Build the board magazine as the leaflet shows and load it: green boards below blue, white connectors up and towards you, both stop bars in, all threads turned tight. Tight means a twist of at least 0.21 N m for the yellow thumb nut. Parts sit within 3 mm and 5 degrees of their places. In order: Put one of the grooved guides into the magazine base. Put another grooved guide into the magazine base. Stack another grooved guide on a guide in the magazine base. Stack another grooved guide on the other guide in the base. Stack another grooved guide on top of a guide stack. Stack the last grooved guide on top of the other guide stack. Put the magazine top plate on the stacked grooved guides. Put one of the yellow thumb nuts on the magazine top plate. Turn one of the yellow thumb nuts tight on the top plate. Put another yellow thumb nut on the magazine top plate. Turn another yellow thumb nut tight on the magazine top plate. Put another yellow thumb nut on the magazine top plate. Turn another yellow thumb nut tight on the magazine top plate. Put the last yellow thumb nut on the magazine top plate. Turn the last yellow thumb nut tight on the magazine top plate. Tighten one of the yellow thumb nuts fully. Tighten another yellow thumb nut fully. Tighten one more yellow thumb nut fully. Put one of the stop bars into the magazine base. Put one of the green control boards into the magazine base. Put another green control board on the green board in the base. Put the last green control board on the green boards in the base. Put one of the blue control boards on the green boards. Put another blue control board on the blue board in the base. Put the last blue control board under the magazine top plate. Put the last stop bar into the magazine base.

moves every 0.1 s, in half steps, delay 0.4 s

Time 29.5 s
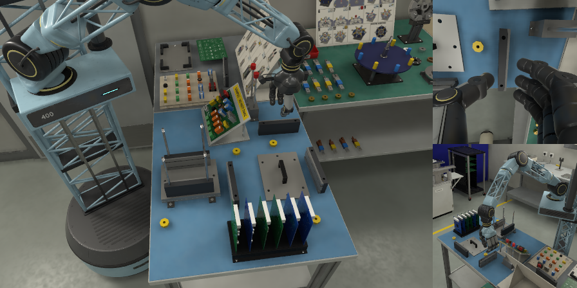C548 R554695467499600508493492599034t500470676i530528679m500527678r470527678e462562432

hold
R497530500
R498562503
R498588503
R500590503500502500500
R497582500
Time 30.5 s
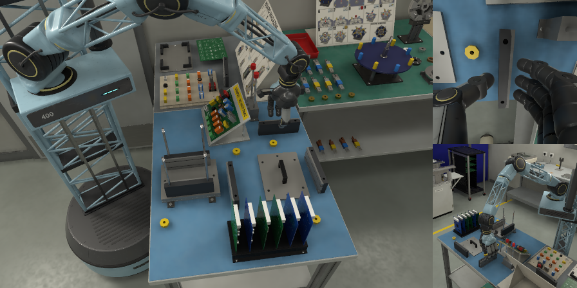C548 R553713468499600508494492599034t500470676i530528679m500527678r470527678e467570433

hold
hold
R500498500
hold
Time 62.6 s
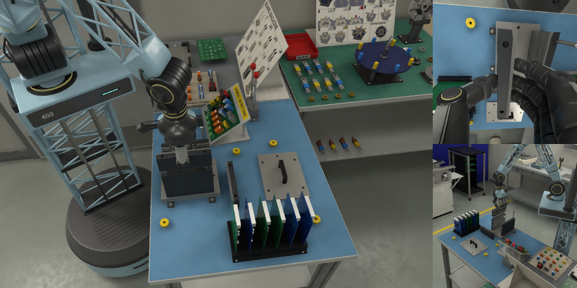C548 R469676395499600508489492599017t500479675i530519678m500519678r470519678e397519409

Rt500522491i500487496m500486495
hold
Rt500517494i500490497m500490496r500490497
Rt500506498i500497499m500496499r500497499
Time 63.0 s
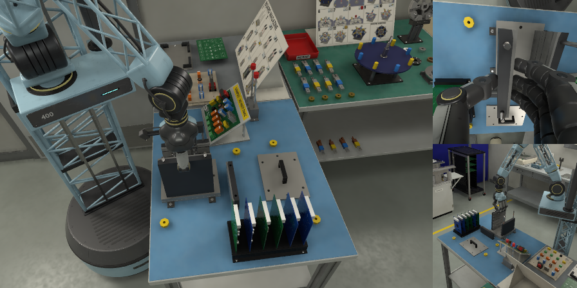C548 R469680395500600508489492599017t500479675i530519678m500519678r470519678e400521407

Rt500500499i500501500m500501500r500501500
R500502500t500499500
Ri500501500m500501500r500501500
Rt500499500m500501500
Rt500497500i500503500m500503500r500503500
Rt500493500i500507500m500507500r500508500
Rt500493500i500506500m500506500r500506500
Rt500496501
R498494499
R498470499
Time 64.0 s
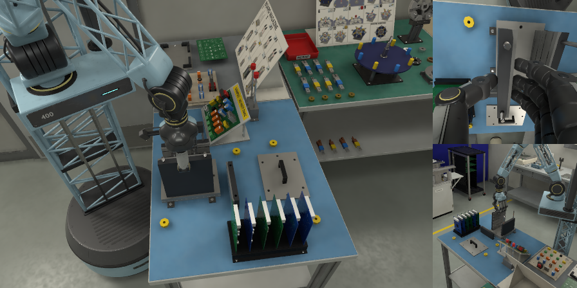C548 R469681395500600508489492599023t500476675i530522678m500522678r470522678e400521407

R500444500500504500500
R504428501500520500500
R507428500502540501500
R517442500502560501500
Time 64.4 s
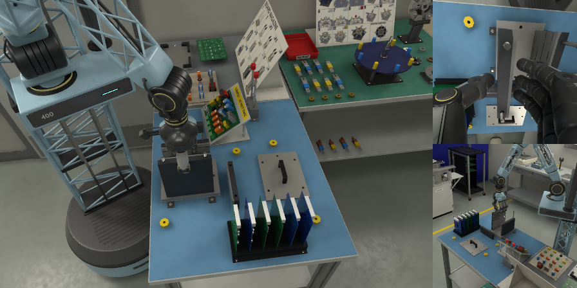C548 R469680395500600508489492599034t500470676i530527678m500528678r470527678e400521407

R523458502503574500500
R529472504503582500500
R531478505503584500500
R534482504501582498500
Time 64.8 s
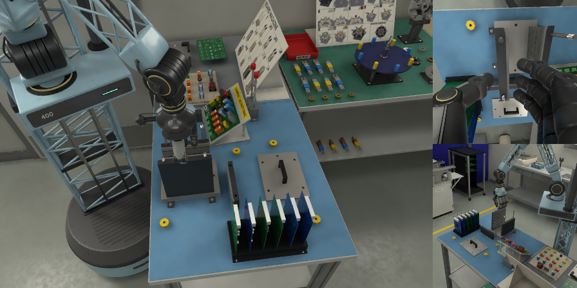C548 R470668395501600508503492600034t500470676i530528678m500528678r470527678e393515414

R535484505501582498500
R536488508501582498500
R537494509501580498500
R537498509500578497500
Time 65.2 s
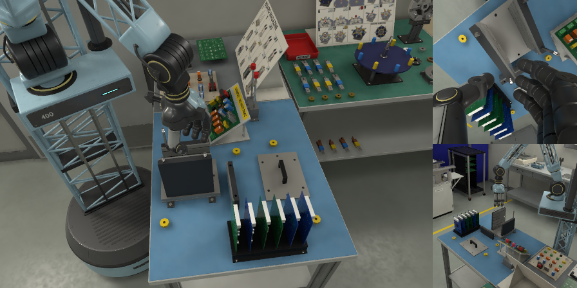C548 R476660396505600508555491583034t500470676i530528678m500528678r470527678e393512422

R537502509500578497500
R536504508500578497500
R536508508500576497500
R536510508500576497500
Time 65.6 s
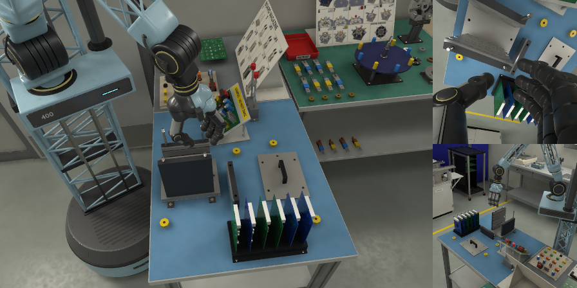C548 R483658397510599504592489539034t500470676i530528678m500528678r470527678e397512427

R533514509500576497500
R533516509497576498500
R531520508497576498500e552514541
R531522508497576498500e555518544
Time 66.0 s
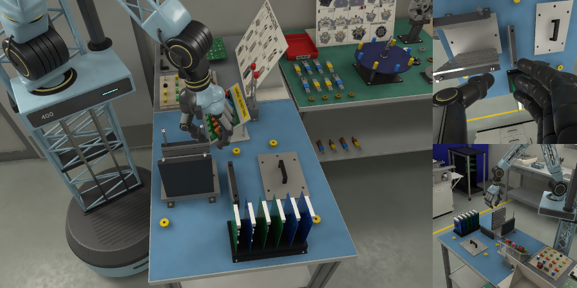C548 R491659398512599498598488485034t500470676i530528678m500528678r470527678e403513433

R527526507498576499500e556522542
R524530505498578499500
R524532505497580498500
R522536503496582499500
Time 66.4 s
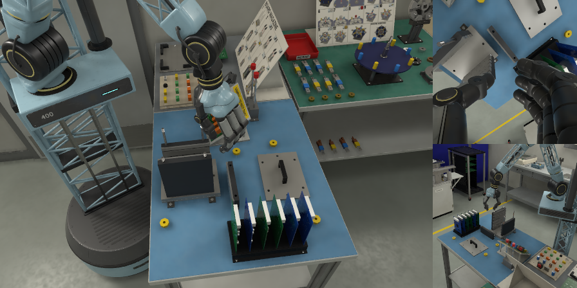C548 R498662400510599491576486436034t500470676i530528678m500528678r470527678e412515439

R518536503496584499500
R514538500497584500500
R510540500497582500500
R510542500497582500500
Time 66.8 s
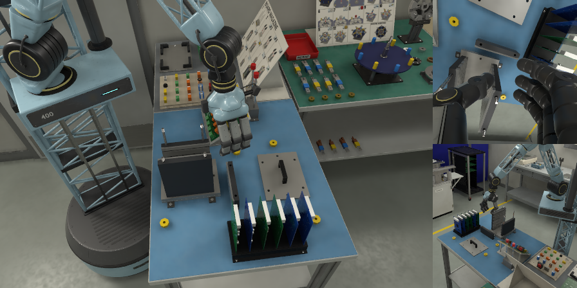C548 R503668401504599486530485406034t500470676i530528678m500528678r470527678e424520447

R507542497497582500500
R502540497497582500500
R499540494497582500500
R498540496497584500500
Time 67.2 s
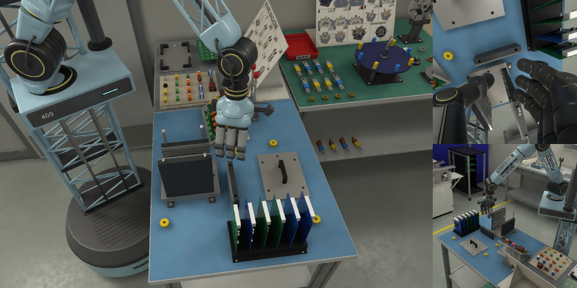C548 R506676401495599485472484405034t500470676i530528678m500528678r470527678e437529455

R498540496499582502500
R495540494499576502500
R493536493499556502500
R492530494500534500500
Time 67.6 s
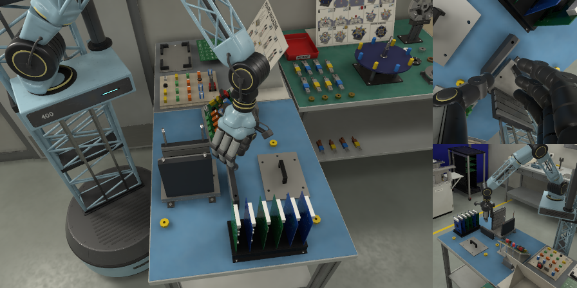C548 R507684401486598489424482437034t500470676i530528678m500528678r470528678e448538460

R494516498500516500500
hold
hold
R500530503
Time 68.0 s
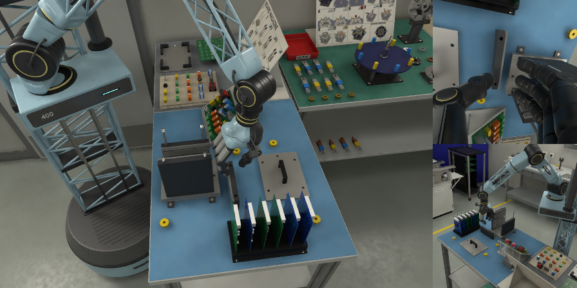C548 R506692400481598496403481484034t500470676i530528678m500528678r470527678e456547462

R500564503
R500590503
R504592501
R502584501
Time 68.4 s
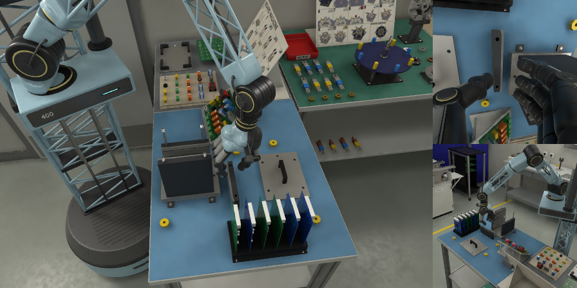C548 R505694400481598498402481491034t500470676i530528678m500528678r470527678e457549461

R500566500
R498538499
R497512500
R500498500500500497500
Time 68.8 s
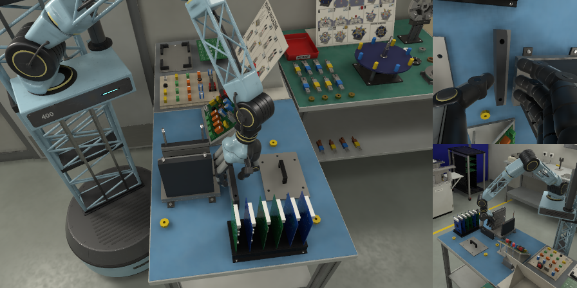C548 R506710400480598498402480490034t500470676i530528678m500528678r470527678e464558459

hold
R500500500
Rt500503500i500498500m500498500r500497500
Rt500506500i500495500m500494500r500494500
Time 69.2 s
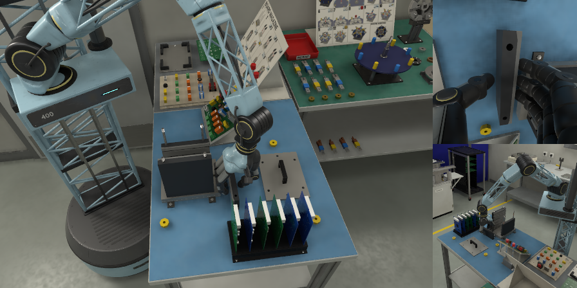C548 R506720400480598498402480490034t500470676i530528678m500528678r470527678e467564458

Ri500495500
Rt500506500i500495500m500494500r500494500
Rt500506500i500495500m500494500r500494500
Rt500506500i500495500m500494500r500499500
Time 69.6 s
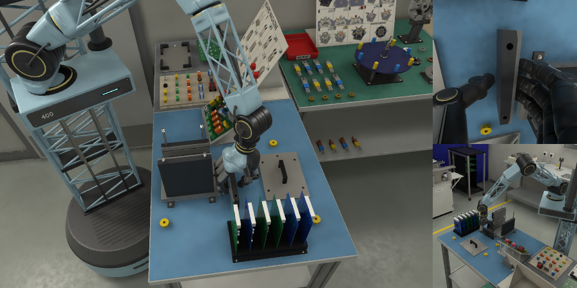C548 R506719400481598497402481490032t500471676i530527678m500527678r470526678e467564458

Rt500501499i500494499m500499499
Rt500506497i500497498m500496498r500495498
Rt500515493i500493497m500491496r500489496
Rt500524490i500489496m500487496r500485495
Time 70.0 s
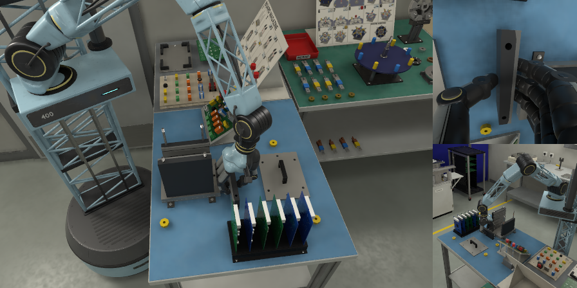C548 R506719400481598497402481490020t500477677i530521678m500521679r470521679e467564458

R500494500t500526489i500488496m500486496
R498470499
R500440500501496498500m500487495
R508404499501484498500r500486495
